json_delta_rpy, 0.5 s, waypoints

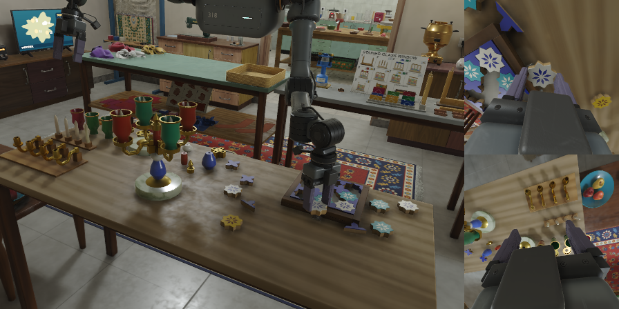R 405 -473 358, 31 -3 -95, -19 -98 -3, 94. L 506 429 69, 2 4 -100, 74 -67 -1, 57. Base. Camera 1406 461 605, -86 -28 -42, -33 94 6

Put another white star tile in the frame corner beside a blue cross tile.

{"right": {"position": {"x": -1.1, "y": -0.1, "z": -0.2}}, "left": {"position": {"x": -91.5, "y": -44.7, "z": -3.2}, "rotation": {"roll": -0.2, "pitch": -0.4, "yaw": 12.6}, "grip": 0.56}}
